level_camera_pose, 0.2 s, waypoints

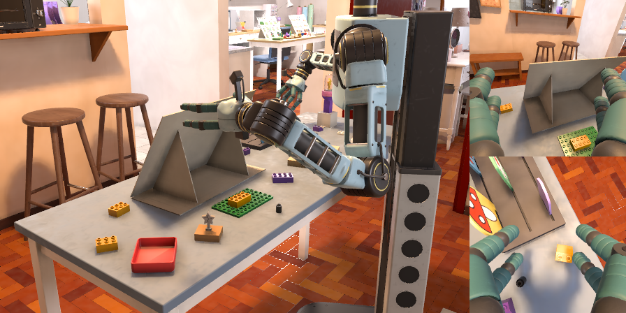R 208 448 1941, -49 83 -28, -46 4 89, 61, tips 19 -39 131, 19 39 131, -19 38 131, -19 -38 131. L -49 242 1015, -53 8 84, 84 -7 54, 112, tips 19 66 131, 19 -66 131, -19 -66 131, -19 66 131. Base. Camera 1353, 0 33 94, 100 1 0
R552612735451583472454504589061t500500500i500500500m500500500r500500500 L488560504447508584584493554112t500500500i500500500m500500500r500500500 B500500500

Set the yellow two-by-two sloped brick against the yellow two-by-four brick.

R549619741453587484468500595061m500501501
